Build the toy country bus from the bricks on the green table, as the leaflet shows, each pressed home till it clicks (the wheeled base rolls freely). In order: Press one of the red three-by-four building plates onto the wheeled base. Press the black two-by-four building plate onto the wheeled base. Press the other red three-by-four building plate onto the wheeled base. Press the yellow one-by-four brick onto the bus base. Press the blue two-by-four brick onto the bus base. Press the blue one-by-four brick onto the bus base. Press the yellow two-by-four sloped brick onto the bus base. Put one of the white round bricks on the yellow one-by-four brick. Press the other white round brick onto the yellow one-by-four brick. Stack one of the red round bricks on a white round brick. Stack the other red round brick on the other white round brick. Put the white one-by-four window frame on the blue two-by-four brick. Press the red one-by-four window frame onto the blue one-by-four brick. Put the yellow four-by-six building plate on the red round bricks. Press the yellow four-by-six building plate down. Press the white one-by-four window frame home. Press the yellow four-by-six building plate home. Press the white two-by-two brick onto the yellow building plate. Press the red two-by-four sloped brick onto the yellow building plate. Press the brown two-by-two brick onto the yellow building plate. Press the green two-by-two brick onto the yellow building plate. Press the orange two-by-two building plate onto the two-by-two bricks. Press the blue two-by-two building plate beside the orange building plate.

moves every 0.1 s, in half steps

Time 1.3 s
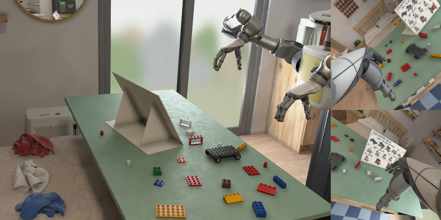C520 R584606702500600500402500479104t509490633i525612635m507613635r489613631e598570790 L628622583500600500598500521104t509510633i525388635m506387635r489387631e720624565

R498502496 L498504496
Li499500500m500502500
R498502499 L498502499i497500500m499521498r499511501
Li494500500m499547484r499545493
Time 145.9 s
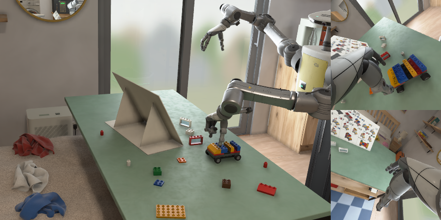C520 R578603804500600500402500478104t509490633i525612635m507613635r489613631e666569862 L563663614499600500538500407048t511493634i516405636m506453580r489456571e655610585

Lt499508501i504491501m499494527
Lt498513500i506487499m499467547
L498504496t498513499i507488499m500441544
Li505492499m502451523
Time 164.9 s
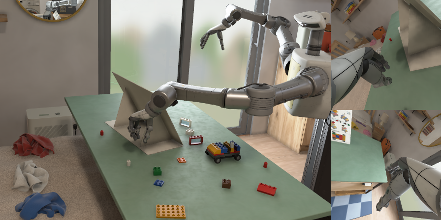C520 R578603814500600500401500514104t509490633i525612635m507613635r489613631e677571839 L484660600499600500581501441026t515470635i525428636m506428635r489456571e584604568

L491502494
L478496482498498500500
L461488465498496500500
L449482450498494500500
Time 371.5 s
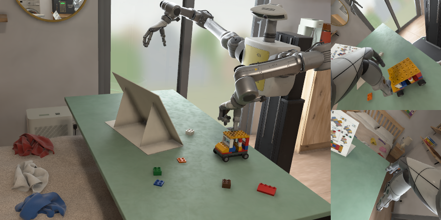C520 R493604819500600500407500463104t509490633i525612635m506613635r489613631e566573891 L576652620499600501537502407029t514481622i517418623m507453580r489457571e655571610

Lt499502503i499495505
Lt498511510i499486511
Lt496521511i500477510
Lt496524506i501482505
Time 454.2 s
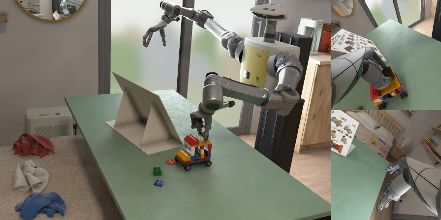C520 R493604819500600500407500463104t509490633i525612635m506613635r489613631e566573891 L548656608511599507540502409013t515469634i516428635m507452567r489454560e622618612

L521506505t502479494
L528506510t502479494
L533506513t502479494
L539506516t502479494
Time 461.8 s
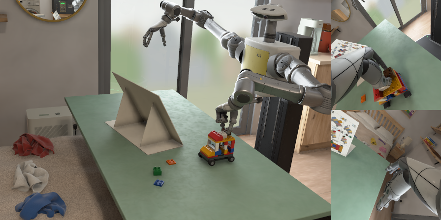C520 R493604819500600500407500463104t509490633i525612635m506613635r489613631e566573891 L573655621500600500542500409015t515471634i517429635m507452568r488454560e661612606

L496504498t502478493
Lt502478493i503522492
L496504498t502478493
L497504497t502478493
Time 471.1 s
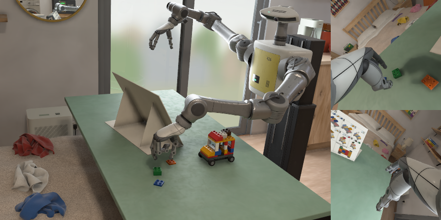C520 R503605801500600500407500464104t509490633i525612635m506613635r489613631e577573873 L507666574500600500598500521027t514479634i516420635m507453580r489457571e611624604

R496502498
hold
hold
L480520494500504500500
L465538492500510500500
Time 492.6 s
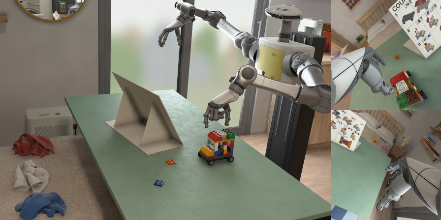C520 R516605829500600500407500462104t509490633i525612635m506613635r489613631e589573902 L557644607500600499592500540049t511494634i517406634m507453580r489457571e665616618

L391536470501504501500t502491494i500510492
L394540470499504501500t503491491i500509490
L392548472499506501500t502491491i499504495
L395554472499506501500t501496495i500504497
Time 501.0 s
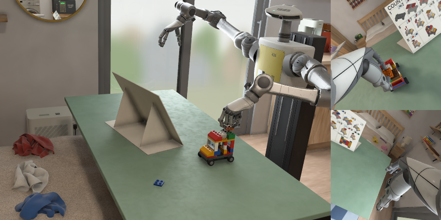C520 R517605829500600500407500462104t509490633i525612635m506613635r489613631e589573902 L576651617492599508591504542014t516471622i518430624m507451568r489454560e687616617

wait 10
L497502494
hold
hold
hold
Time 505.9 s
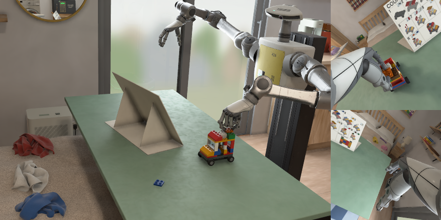C520 R517605829500600500407500462104t509490633i525612635m506613635r489613631e589573902 L575653617491599504590506542014t516470622i518430624m507451568r489454560e687618618

L499506496
L497508497
hold
hold
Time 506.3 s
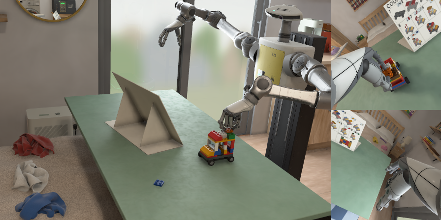C520 R517605829500600500407500462104t509490633i525612635m506613635r489613631e589574902 L576653617491599504590506542014t516470622i518430624m507451568r489454560e687618618

hold
L496510496
hold
hold
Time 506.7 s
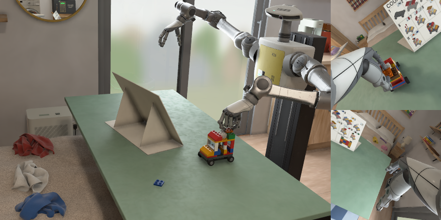C520 R516605829500600500407500462104t509490633i525612635m506613635r489613631e589574902 L575653617491599504590506542014t516470622i518430624m507451568r489454560e687618618

hold
hold
L499506496
L499504496
L497502494
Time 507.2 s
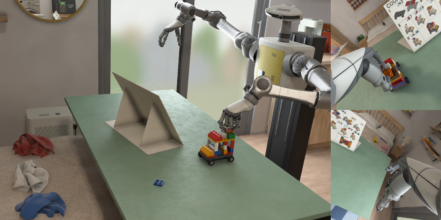C520 R516605829500600500407500462104t509490633i525612635m506613635r489613631e589574902 L575653617491600505590506542014t516470622i518430624m507451568r489454560e687618618

hold
L499500496500498500500
L500502497500498503500
hold
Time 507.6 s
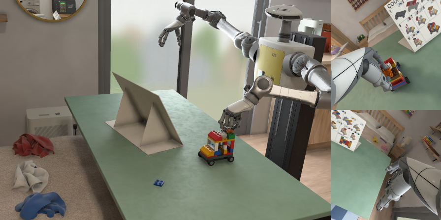C520 R516605829500600500407500462104t509490633i525612635m506613635r489613631e589574902 L576653617490599504590507543013t516470622i518430624m507451568r489454560e687618618

hold
L496506498
hold
L497506497
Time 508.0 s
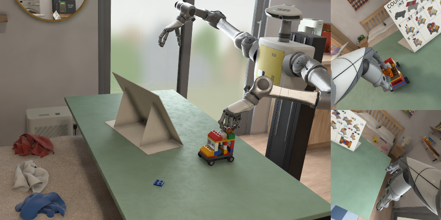C520 R516605829500600500407500462104t509490633i525612635m506613635r489613631e589574902 L576653617490599504590507543013t516470622i518430624m507451568r489454560e687618618

hold
hold
L497506497
hold
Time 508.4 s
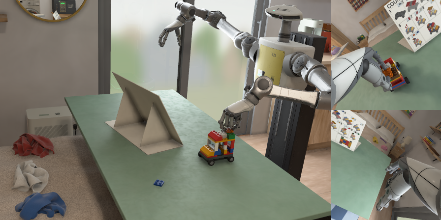C520 R516605829500600500407500462104t509490633i525612635m506613635r489613631e589573902 L576654618490599504590507543013t516470622i518430624m507451568r489454560e688618618

L496508496
hold
hold
hold
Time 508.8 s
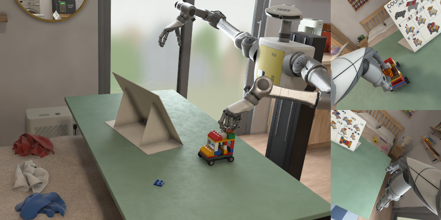C520 R516605829500600500407500462104t509490633i525612635m506613635r489613631e589574902 L576654617490599504590507543013t516470622i518430624m507451568r489454560e687618618

L499508496
hold
hold
hold
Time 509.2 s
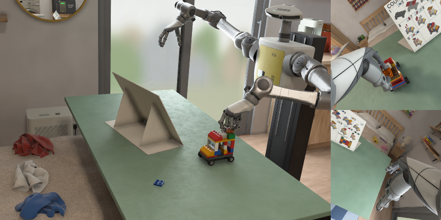C520 R516605829500600500407500462104t509490633i525612635m506613635r489613631e589574902 L576654618490599504590507543013t516470622i518430624m507451568r489454560e688618618

L496512496t504481494i503519491
L496518496t504479493i504521490
L497524494500498497500t504478492i504521489
L499528496
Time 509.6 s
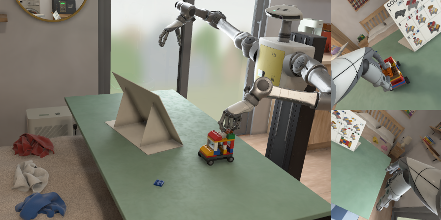C520 R517605829500600500407500462104t509490633i525612635m506613635r489613631e589574902 L576655617490599504590507543013t516470622i519430624m507451568r489454560e687619618

L497526497t504479493i503522489
L497528494503500497500
hold
L497528497t502479494
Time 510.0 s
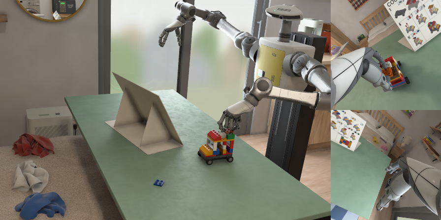C520 R517605829500600500407500462104t509490633i525612635m506613635r489613631e588574901 L576655617490599504590507544013t516470621i521430624m507451568r489454560e687619618

Lt502479494
Lt502479494
L499520499t502479494
L499512499501500499500t502479494i501522489
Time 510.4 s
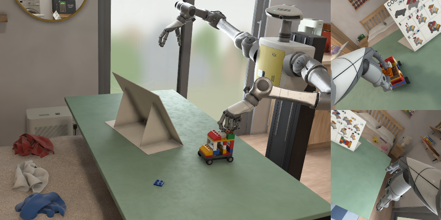C520 R517605829500600500407500462104t509490633i525612635m506613635r489613631e588574901 L576655617491599504590507544013t516470621i521430624m507451568r489454560e687619618

L497510497500500500500t502479494
L497506497t502479494
Lt502479494
Lt502480493
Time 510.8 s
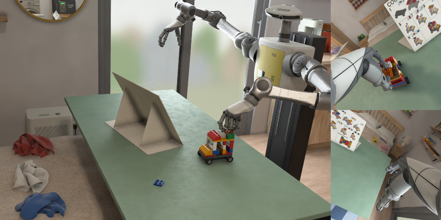C520 R516605829500600500407500462104t509490633i525612635m506613635r489613631e589574902 L576655617490599504590507544013t516469622i522429624m507451568r489454560e687619618

Lt502480493
Lt502480493
Lt502480493
Lt502480493
Lt501485495i500519491
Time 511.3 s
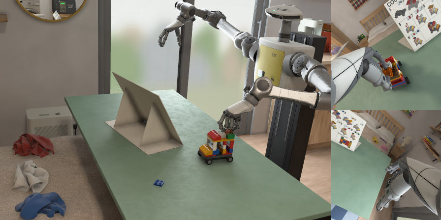C520 R517605829500600500407500462104t509490633i525612635m506613635r489613631e589574902 L576655617490599504590507544013t516469622i522429624m507451568r489454560e687619618

Lt500495499i499506498
L497506497t500501500i501500500
Li501499500
Lt500501500i501498500
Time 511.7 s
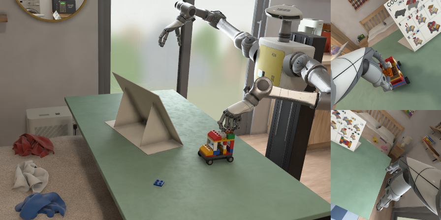C520 R516605829500600500407500462104t509490633i525612635m506613635r489613631e589574902 L576655617490599504590507544014t516470622i522429624m507451568r489454560e687619618

Lt500501500
L496500496t499504500i500496500
L497480497t499507500i499491500m500501504r500501503
L495456491500502500500t499507500i497491499m500501506r500502506
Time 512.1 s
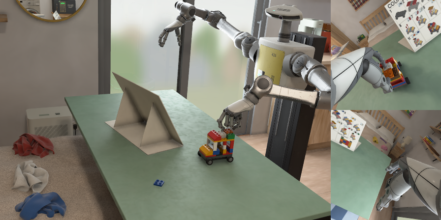C520 R516605829500600500407500462104t509490633i525612635m506613635r489613631e589574902 L576652617491599504590507544023t515476622i521422624m507452570r489455562e687618618

L481440474499512499500t499504500i496496499m500500506r500503507
L465434450499520496500m500500507r500501506
L455436433499524496500i498501500m500501506r500500505
L451442429497526497500r500500503
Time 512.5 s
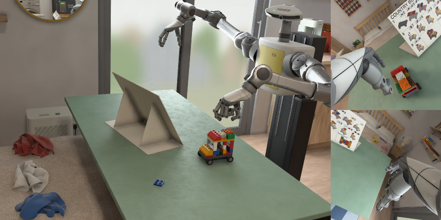C520 R516605829500600500407500463104t509490633i525612635m506613635r489613631e589574902 L569638607494600505596504529026t515478622i517420623m507453579r489456570e679612617

L459454437497522497500
L468466451497516497500r500500501
L481482471497508500500m499500501
hold
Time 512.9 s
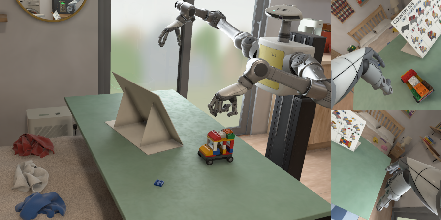C520 R516605829500600500407500462104t509490633i525612635m506613635r489613631e589573902 L564631599496600504598503519025t515478622i517420623m507453580r489456571e668609617

L497502494
hold
hold
B502506496
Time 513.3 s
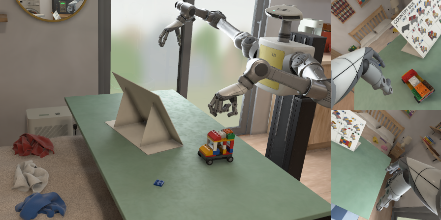C520 R517605829500600500407500462104t509490633i525612635m506613635r489613631e589573902 L564631599496600503598504519025t515478622i517420623m506453580r489456571e668609617

B505518489
B508530481
B511541475
B514550469
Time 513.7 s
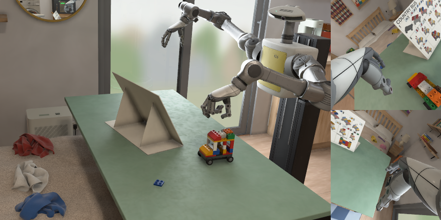C520 R521605826500600500406500467104t509490633i525612635m506613635r489613631e596574894 L556631594496600503599504514025t515478622i517420623m506453580r489456571e662609606

B516557464
B517561461
B517562461
B517561462
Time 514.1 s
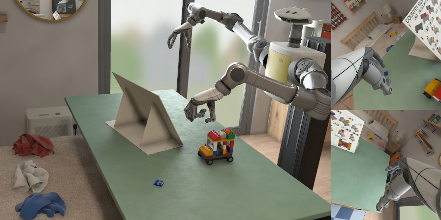C520 R531605815500600500402500479104t509490633i525612635m506613635r489613631e613574876 L537631580496600504600504502025t515478622i517420623m506453580r489456571e645609582

B516557464
B514550469
B511541474
B508531481
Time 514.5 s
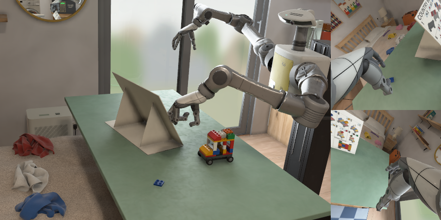C520 R537605806500600500401500488104t509490633i525612635m506613635r489613631e625573859 L522632572497600505600504493025t515478622i517420623m506453580r489456571e629609564

B505518489
hold
hold
hold
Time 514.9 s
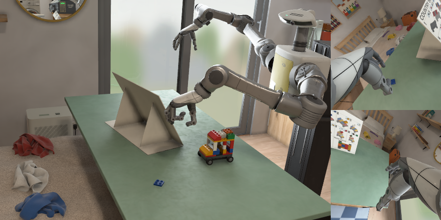C520 R538605806500600500401500489104t509490633i525612635m506613635r489613631e627573855 L520631572497600504600504492025t515478622i517420623m506453580r489456571e626609560

hold
hold
hold
hold
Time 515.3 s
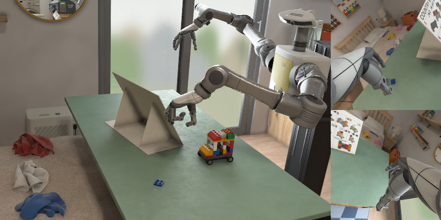C520 R537605805500600500401500489104t509490633i525612635m506613635r489613631e627573856 L520631571497600504600504492025t515478622i517420623m506453580r489456571e626609560

hold
R496504500 L488522493498504499500
L479544480498508499500
R495502497 L468566468498512499500
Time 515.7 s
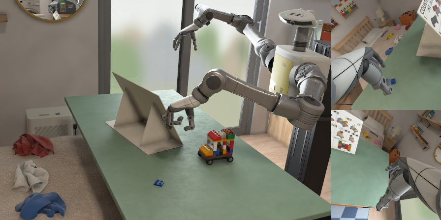C520 R538605805500600500401500489104t509490633i525612635m506613635r489613631e627574856 L519635570497600503599503489025t515478622i517420623m506453580r489456571e624611561

L461580460498516499500
L459590456497516498500
L460590454497516498500
L461586457496516500500
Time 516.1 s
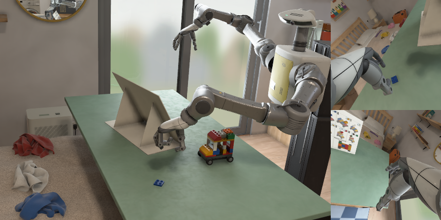C520 R537605805500600500401500489104t509490633i525612635m506613635r489613631e627574856 L512653562500600502597501477025t515478622i517420623m506453580r489456571e616618566

L462578458496514500500
L469560467496510500500
L475542475497506501500
L484524483497504501500
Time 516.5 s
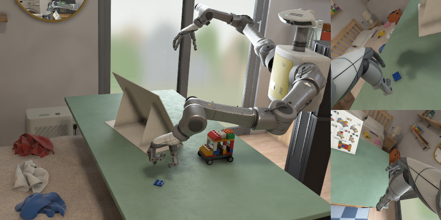C520 R537605805500600500401500489104t509490633i525612635m506613635r489613631e627573856 L506666555500600500595500468025t515478622i517420623m506453580r489456571e607622572

R497502501
hold
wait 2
L493504496
hold
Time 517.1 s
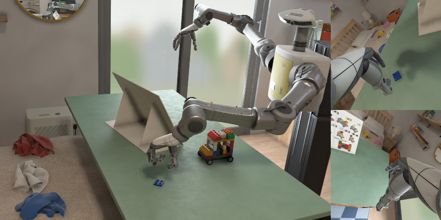C520 R537605805500600500401500489104t509490633i525612635m506613635r489613631e627573856 L506666555500600499595500468025t515478622i517420623m506453580r489456571e606622573

hold
hold
L488518500
L484536507
L483554508
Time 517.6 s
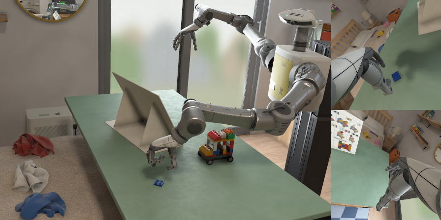C520 R538605805500600500401500489104t509490633i525612635m506613635r489613631e627573856 L505669556500600500595500468025t515478622i517420623m506453580r489456571e605624574

L486564503502500501500
L489566498
L491560495
L491546495
